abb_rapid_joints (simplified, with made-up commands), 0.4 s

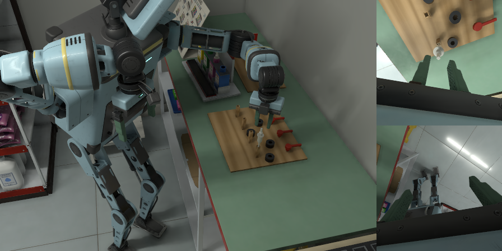R joints 1 137 46 113 -42 88 -131, 357 -244 429, 0 0 -100, 0 -100 0, 110. L joints 100 35 -74 87 82 -100 151, 546 211 188, 0 1 -100, 98 20 0, 34. Torso joints 467. Base. Camera 888 -787 1091, -42 62 -67, 83 56 0
T_ROB_R: MoveAbsJ [0.9,136.8,46.5,113.4,-42.3,87.9,-130.8], v10, fine, tool0;
T_ROB_R: g_MoveTo 110.0;
T_ROB_L: MoveAbsJ [99.5,35.3,-74.4,86.7,81.7,-100.2,151.0], v10, fine, tool0;
T_ROB_L: g_MoveTo 33.7;
Set_torso [467.1];
Set_base [0.0,0.0,0.0];

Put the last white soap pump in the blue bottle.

T_ROB_R: MoveAbsJ [0.7,136.7,46.4,113.5,-42.3,87.8,-130.8], v10, fine, tool0;
T_ROB_L: MoveAbsJ [96.7,36.2,-77.0,87.3,79.9,-95.4,150.5], v100, fine, tool0;
